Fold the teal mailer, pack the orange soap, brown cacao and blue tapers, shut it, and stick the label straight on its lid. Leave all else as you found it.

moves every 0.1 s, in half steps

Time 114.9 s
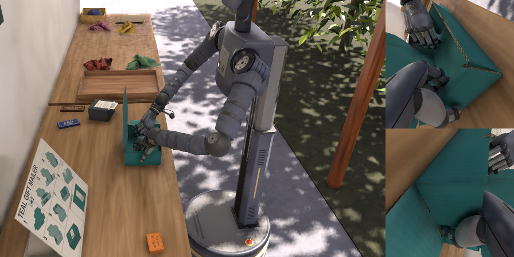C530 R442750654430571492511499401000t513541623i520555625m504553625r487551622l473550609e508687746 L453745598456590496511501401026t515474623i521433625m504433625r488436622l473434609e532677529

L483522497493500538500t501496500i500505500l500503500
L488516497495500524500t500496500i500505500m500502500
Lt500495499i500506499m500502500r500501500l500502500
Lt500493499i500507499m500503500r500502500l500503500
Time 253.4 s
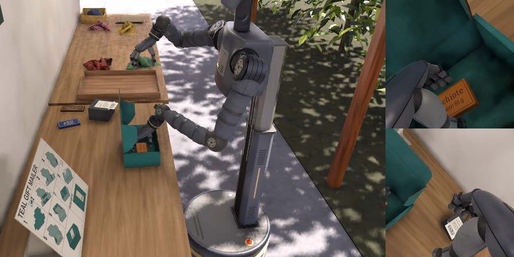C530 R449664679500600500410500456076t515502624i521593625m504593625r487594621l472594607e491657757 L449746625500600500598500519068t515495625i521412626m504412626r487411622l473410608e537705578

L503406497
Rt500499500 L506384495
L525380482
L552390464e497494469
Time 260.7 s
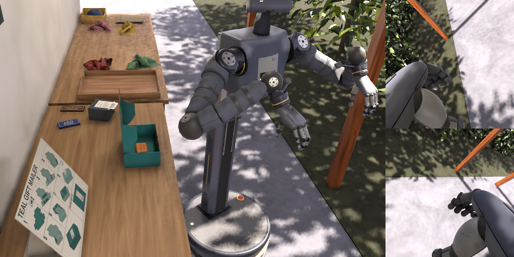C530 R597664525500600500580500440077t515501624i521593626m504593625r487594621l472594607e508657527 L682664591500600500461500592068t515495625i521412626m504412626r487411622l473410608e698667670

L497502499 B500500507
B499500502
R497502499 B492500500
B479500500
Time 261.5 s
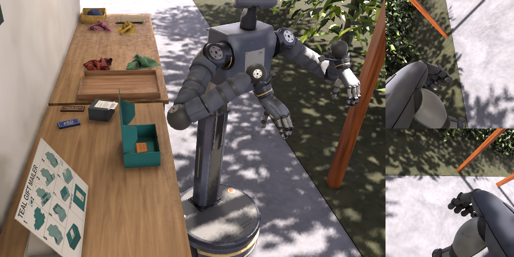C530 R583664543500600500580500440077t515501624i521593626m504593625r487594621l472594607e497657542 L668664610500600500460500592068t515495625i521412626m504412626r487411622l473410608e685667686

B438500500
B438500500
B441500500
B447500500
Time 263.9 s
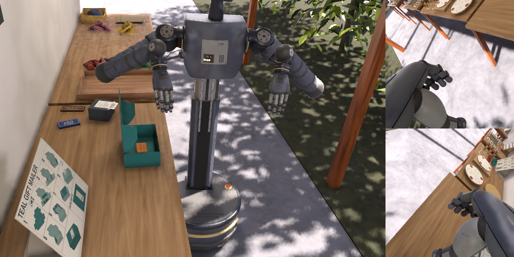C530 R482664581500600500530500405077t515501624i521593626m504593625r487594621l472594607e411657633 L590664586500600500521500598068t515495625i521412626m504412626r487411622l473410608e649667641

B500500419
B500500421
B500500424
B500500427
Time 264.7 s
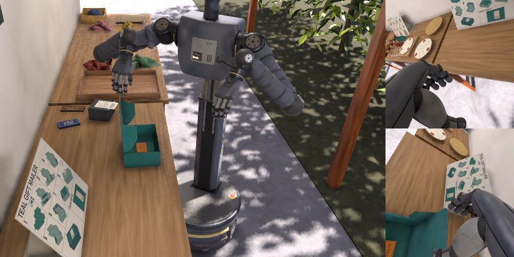C530 R436664614500600500484500401077t515501624i521593626m504593625r487594621l472594607e396657690 L535664571500600500562500578068t515495625i521412626m504412626r487411622l473410608e615667596

B500500457
B500500464
R502502499 L503502501 B500500472
B500500481
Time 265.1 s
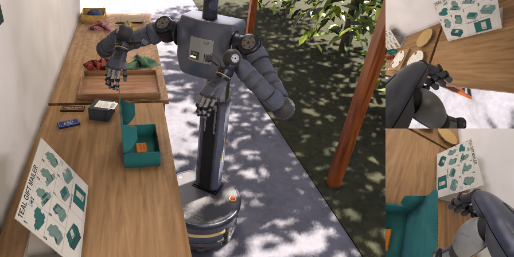C530 R429664624500600500475500403077t515501624i521593626m504593625r487594621l472594607e396657706 L523664572500600500569500572068t515495625i521412626m504412626r487411622l473410608e603667588

L504502498 B500500489
R503502497500498500500 L504502498
hold
hold
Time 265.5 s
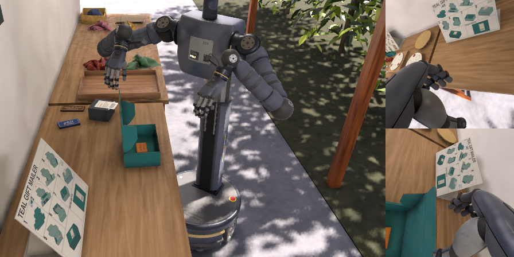C530 R428664625500600500474500403077t515501624i521593626m504593625r487594621l472594607e397657708 L521664572500600500571500571068t515495625i521412626m504412626r487411622l473410608e601667586

hold
hold
hold
Re508518488
Re513532481
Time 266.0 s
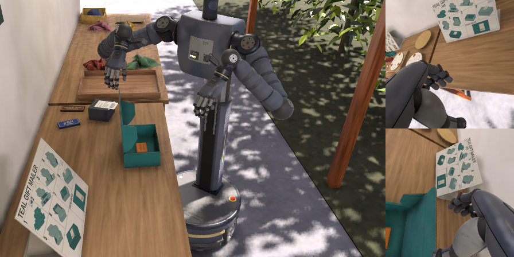C530 R428664625500600500474500403077t515501624i521593626m504593625r487594621l472594607e397659707 L521664572500600500571500571068t515495625i521412626m504412626r487411622l473410608e601667586

R496504506e513528490
R476504530501498502500e503508536
R457506555501494502500e500496579
R446506570500494504500e502482607
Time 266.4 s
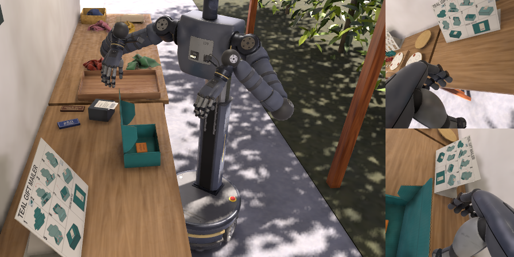C530 R422665633499600500477500403077t515501624i521593626m504593625r487594621l472594607e399662715 L521664571500600500571500571068t515495625i521412626m504412626r487411622l473410608e601667586

R445508573500494504500e507468618
R447506568502494504500e514476610
R448506565502494504500e529506584
R448506565502494504500e538534560
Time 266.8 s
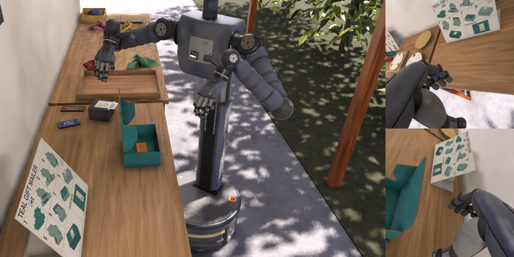C530 R410665648496600500481499402077t515501624i521593626m504593625r487594621l472594607e403659737 L521664572500600500571500571068t515495625i521412626m504412626r487411622l473410608e601667586

R442508572502494504500e546554543
R431510586502494504500
R423516596502492504500
R420530595502492505500
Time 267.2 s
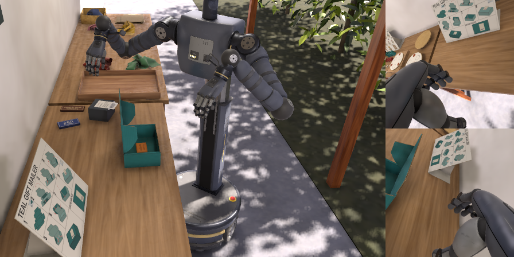C530 R395668667493600499487498401077t515501624i521593626m504593625r487594621l472594607e415672746 L521664572500600500571500571068t515495625i521412626m504412626r487411622l473410608e601667586

R420548586502492505500 L500502500
R422566575502492505500
R423576568502492505500
R424582565502492505500
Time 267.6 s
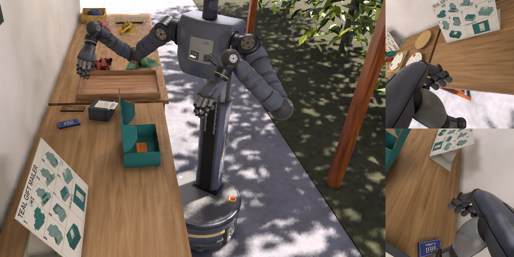C530 R378681683490599499493499400077t515501624i521593626m504593625r487594621l472594607e426681750 L521664572500600500571500571068t515495625i521412626m504412626r487411622l473410608e601667586

R426582564502492505500
R427580566502492505500
R425578567501492506500
R425578567501492506500
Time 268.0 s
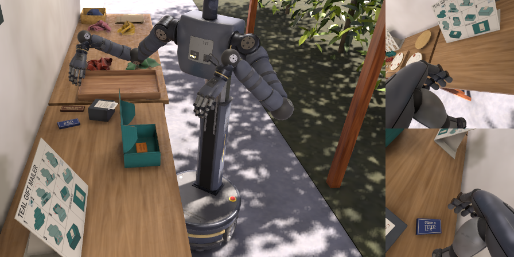C530 R361699698486599499500499400077t515501624i521593626m504593625r487594621l472594607e429682752 L521664572500600500571500571068t515495625i521412626m504412626r487411622l473410608e601667586

R426580564501492506500
R426578564502492505500
R426580564502492505500
R429584561501492506500
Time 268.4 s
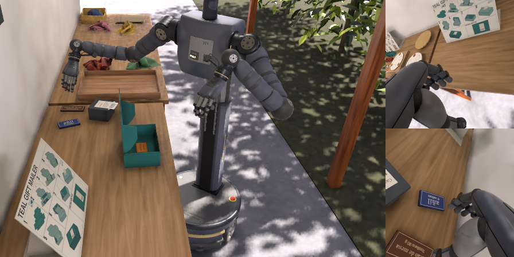C530 R345716712483599499506499400077t515501624i521593626m504593625r487594621l472594607e425679751 L521664572500600500571500571068t515495625i521412626m504412626r487411622l473410608e601667586

R442588550500494504500
R465586529502496504500
R485570511
R496536502
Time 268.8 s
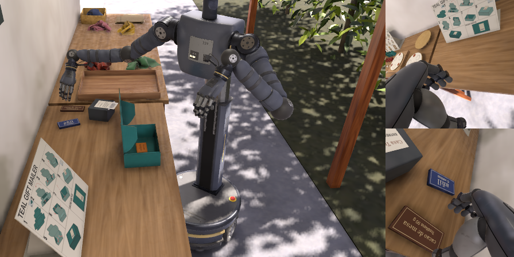C530 R338731718482598498508500400077t515501624i521593626m504593625r487594621l472594607e419677745 L521664572500600500571500571068t515495625i521412626m504412626r487411622l473410608e601667586

hold
hold
R500502500
hold
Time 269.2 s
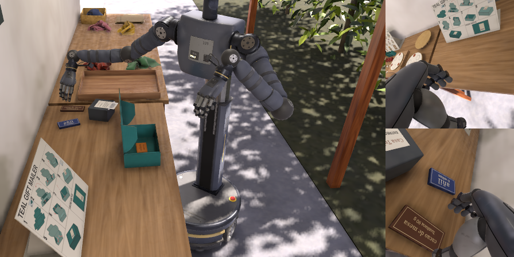C530 R338732718481598499508500400077t515501624i521593626m504593625r487594621l472594607e419678745 L521664572500600500571500571068t515495625i521412626m504412626r487411622l473410608e601667586

hold
R497502499 L498502501
R498502501
R498502501
hold
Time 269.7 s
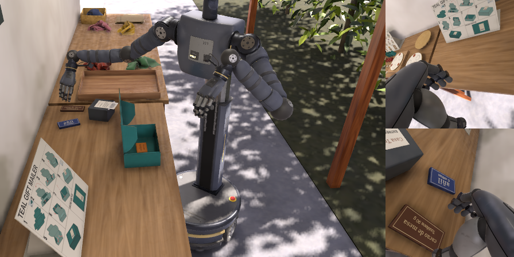C530 R338732718481598499508500400077t515501624i521593626m504593625r487594621l472594607e418677745 L521664572500600500571500571068t515495625i521412626m504412626r487411622l473410608e601667586

hold
R512528503500502500500
R524556505
R521576504
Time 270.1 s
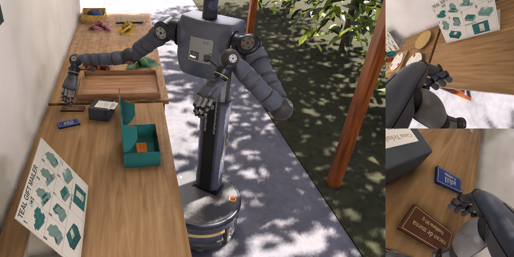C530 R340738719481598499507500400077t515501624i521593626m504593625r487594621l472594607e421680745 L521664572500600500571500571068t515495625i521412626m504412626r487411622l473410608e601667586

R507576501
R502562499
R499542498 L499502498
R500522500
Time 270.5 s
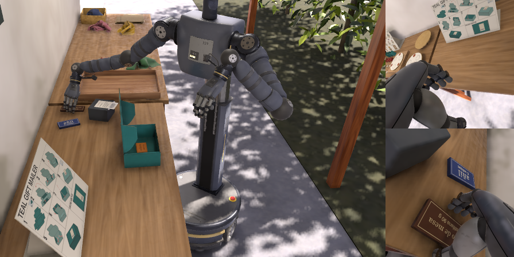C530 R341752719481598498507500400077t515501624i521593625m504593625r487594621l472594607e419682740 L521664572500600500571500571068t515495625i521412626m504412626r487411622l473410608e601667586

R501508502
hold
hold
Rt500506500i501496500m500496500r500495500l500496501
Ri501495500m500495500r500494500l500496502
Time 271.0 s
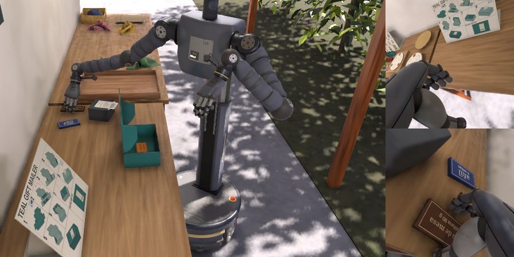C530 R341752719481598498507500400076t515502624i521594625m504592625r487593621l472593608e419681739 L521664572500600500571500571068t515495625i521412626m504412626r487411622l473410608e601667586

Rt500506500m500495500r500494500l500496501
Rt500506500i500494500m500495500r500494500l500492501
Rt500506500i500494500m500495500r500495500
Rt500505500i500493500m500495500r500495500l500495500 L498502501
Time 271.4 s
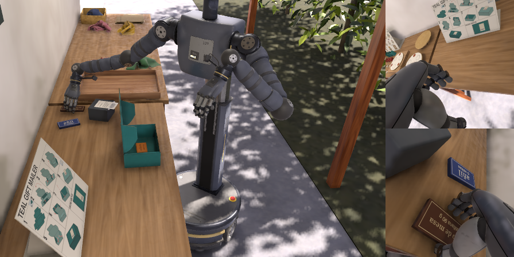C530 R341752719481598498507500400063t515510624i521590625m504585625r487584621l472584609e419681739 L521664572500600500571500571068t515495625i521412626m504412626r487411622l473410608e601667586

Rt499500500i500493500m500495500r500495500l500496500
Ri500493500m500495500r500495500l500496500
Ri500493501m500495500r500495500l500495500
Rt500499500i500493501m500495500r500495500l500496500
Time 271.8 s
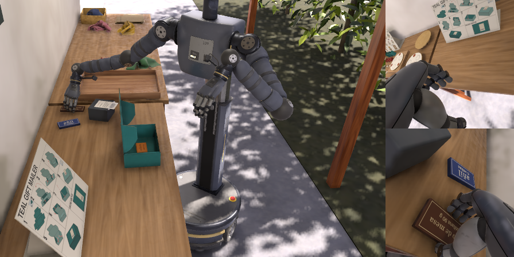C530 R341752719481598498507500400058t515510624i521585625m504580625r487578621l472579609e419681739 L521664572500600500571500571068t515495625i521412626m504412626r487411622l473410608e600667586

Rm500501500r500495500l500496500
Ri500495500r500495500l500495500
Rr500495500l500495500
Rr500495500l500495500
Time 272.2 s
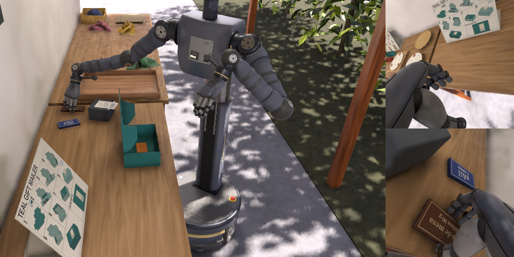C530 R341751719481598498507499400058t515509624i520583626m504580626r487573621l472573609e419681739 L521664572500600500571500571068t515495625i521412626m504412626r487411622l473410608e600667586

Ri501495500r500501500l500495500
Rl500495500
Rl500495500
Ri500495500l500495500
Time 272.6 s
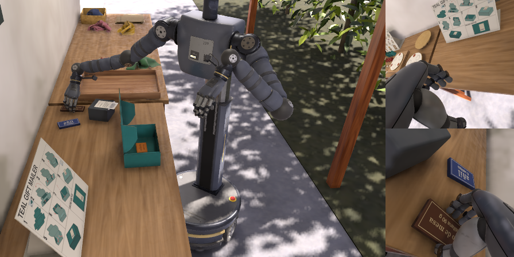C530 R341751719481598498507499400058t515509624i521582626m504581625r487573622l472567609e419681739 L521664572500600500571500571068t515495625i521412626m504412626r487411622l473410608e600667586

Rl500495500 L500502500
Rt500503500i500500499m500499500r500502500l499501500
Rt501512500i500496500m500497500l500515500
Rt501521498i500491499m500494499r500501500
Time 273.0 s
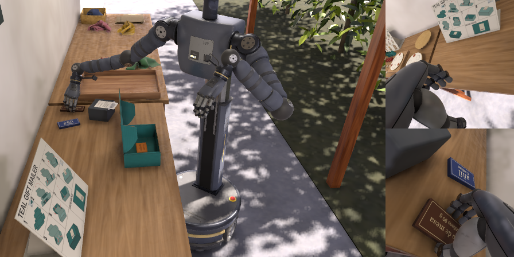C530 R341751719481598498507499400054t515512624i521582625m504580626r487575622l472568610e419681739 L521664572500600500571500571068t515495625i521412626m504412626r487411622l473410608e601667586

Rt501524496i500487499m500493498r500498500
Ri500487499m500491498
Rt500522496i500484499m500488498r500496499l500498500
Ri500485498
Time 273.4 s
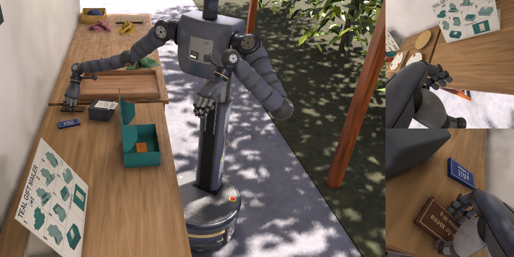C530 R341751719481598498507499400051t516515624i521581625m504580626r487575622l472577609e419681739 L521664572500600500571500571068t515495625i521412626m504412626r487411622l473410608e601667586

Ri500485498
Rt500523496
hold
Rt499520496i500488498m501492498r501498500
R496508502499500492500t499516497i500491499m501493498
R495510504496500482500t499512499i500492500m501494499 L498502501
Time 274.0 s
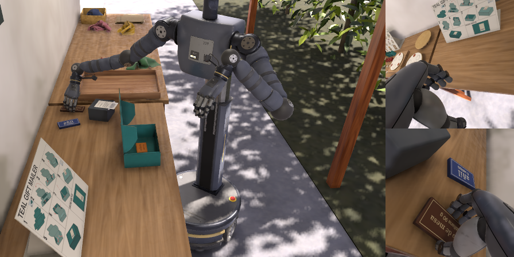C530 R341751719483599497507499400051t515514624i520580625m504580626r488575622l472576609e417680738 L521664572500600500571500571068t515495625i521412626m504412626r487411622l473410608e601667586

R496508502498500486500t499510499i500494500m500495499r500499500
Rt498508499
R500510504i500495499
R501510502t498508499i500496499m500496499r500500501
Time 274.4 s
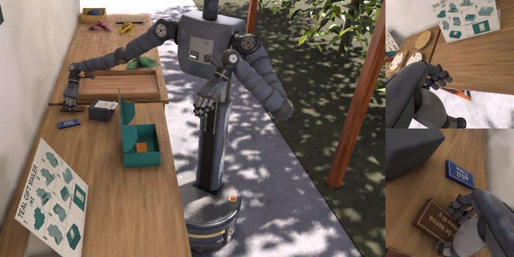C530 R341751719489599496507497400052t515513624i521580626m504580626r488574621l472576609e412676735 L521664572500600500571500571068t515495625i521412626m504412626r487411622l473410608e601667586

Rt499507500
Rt499507500
Ri500497500
L498502501
Rt500512499i500494500m500494499
Rt501520497i500490499m500492499r500499500
Rt501526495i500487498m501491498r500498500
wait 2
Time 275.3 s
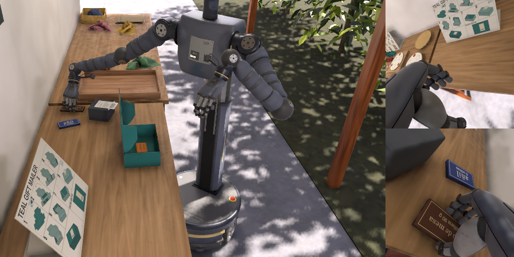C530 R341751719489599496507497400051t515514624i521579625m504579626r488574621l472576609e412676735 L521664572500600500571500571068t515495625i521412626m504412626r487411622l473410608e601667586

Rm500491498
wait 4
L496502500
hold
hold
hold
R500504500
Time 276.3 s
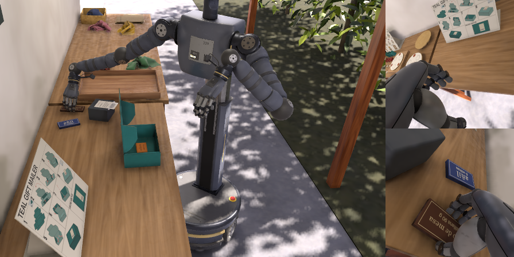C530 R341751719489599496507497400051t515514624i521579625m504579626r488574621l472576609e412676735 L521664572500600500571500571068t515495625i521412626m504412626r487411622l473410608e600667586

R502498499
R501490497
R502480495
R505474491
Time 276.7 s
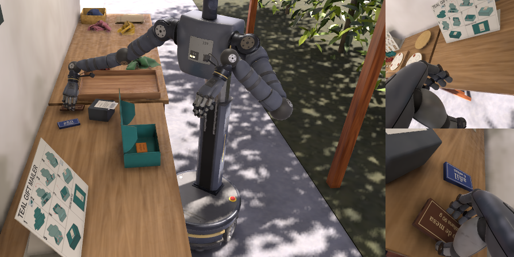C530 R341748718490599496507497400050t515514624i521579625m504579626r488574622l472576609e414678737 L521664572500600500571500571068t515495625i521412626m504412626r487411622l473410608e600667586

R507474490
R504484494
R500496500t502525495 L498502501
hold
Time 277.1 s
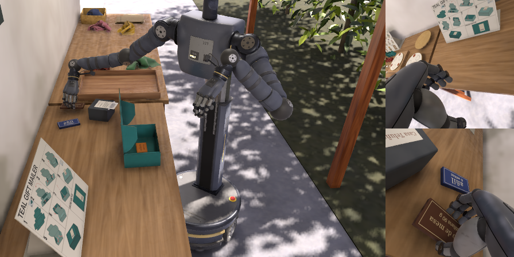C530 R342745717490599496507497400050t515514624i521579625m504579626r488574622l472576609e417679740 L521664572500600500571500571068t515495625i521412626m504412626r487411622l473410608e600667586

hold
hold
R501500497
L504502500
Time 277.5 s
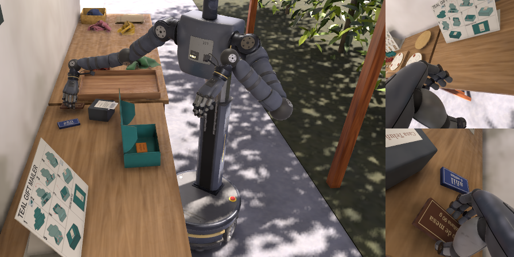C530 R342745717490599496507497400050t516514624i521580625m504579626r488574622l472576609e417679740 L521664572500600500571500571068t515495625i521412626m504412626r487411622l473410608e600667586

L506504499
hold
hold
hold
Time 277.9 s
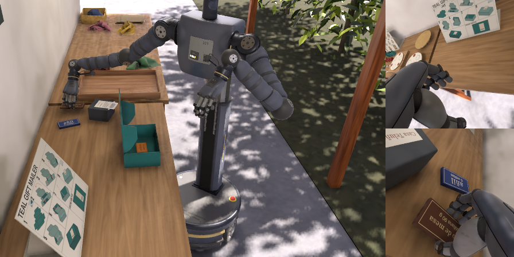C530 R342745717490599496507497400050t516514624i521580625m504579626r488574622l472576609e417679740 L521664572500600500571500571068t515495625i521412626m504412626r487411622l473410608e601667586

R507468490500502500500
R515432480500504500500
R523406472500506500500
R529392463500508500500
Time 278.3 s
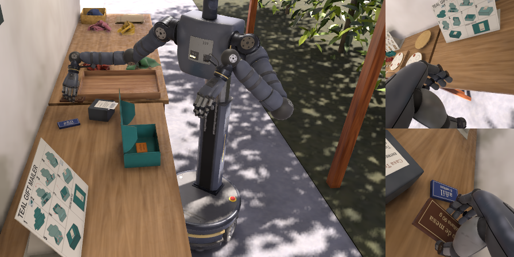C530 R346729712489599497503497400050t516514624i521580625m504579626r488574622l472575609e423681746 L521664572500600500571500571068t515495625i521412626m504412626r487411622l473410608e601667586

R537392450500508500500
R546404442499510498500
R557416431499512498500
R566428422499514498500
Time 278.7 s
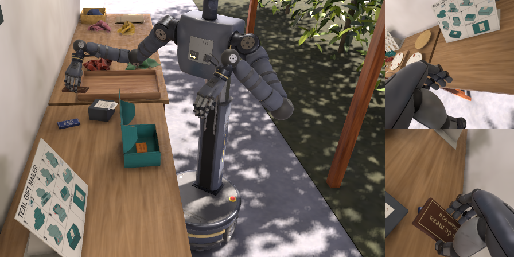C530 R357709699489599499495498400050t516514624i521580625m504579626r488574622l472575609e429683750 L521664572500600500571500571068t515495625i521412626m504412626r487411622l473410608e601667586

R569432419498514501500
R569434419498514501500
R569434419499514498500
R570436418499514498500
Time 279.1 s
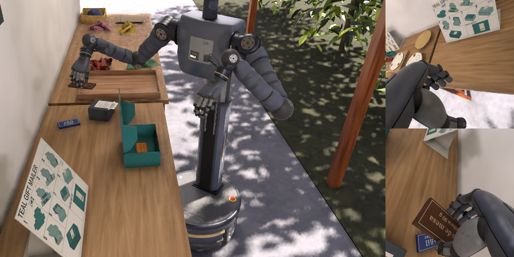C530 R372694681489599500484498401050t516514624i521580625m504579626r488574622l472575609e431686749 L521664572500600500571500571068t515495625i521412626m504412626r487411622l473410608e601667586

R570436416499514498500t500524495r499497500
R569434419497514499500
R569434419497516499500
R569434419499516498500
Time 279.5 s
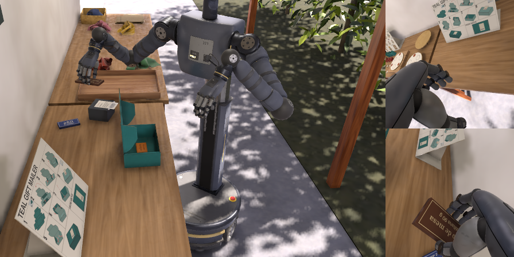C530 R387679663489599500473497404050t516514624i521579625m504579626r487574622l472575609e423683743 L521664572500600500571500571068t515495625i521412626m504412626r487411622l473410608e601667586

R570436418499514498500e430456446
R574442421499514498500e429450435
R575456429498516501500e434442440 L500502500
R576470435498518501500e443444436
